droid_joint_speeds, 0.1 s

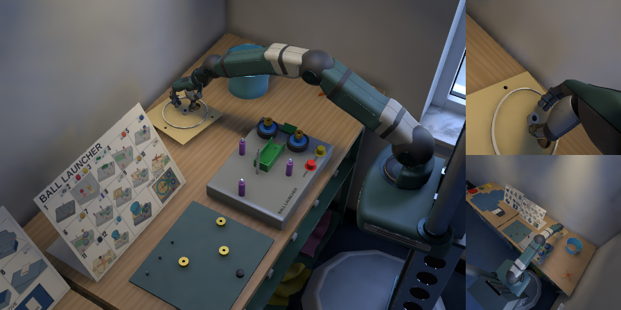R joints 6 58 60 25 0, 811 -59 893, 0 0 -100, 99 -10 0, 38, tips 15 20 124, 24 74 125, 6 74 125. Torso joints 602. Base. Camera 52 1210 2249, 28 -62 -74, -91 -42 0

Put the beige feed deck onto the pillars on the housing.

[0.00, 0.06, 0.01, -0.08, 0.00, 0.65, 0.000, 0.000, 0.000, 0.000, -0.019, -0.005, 0.000, -0.019, -0.005, 0.000, 0.000, 0.000, 0.00]
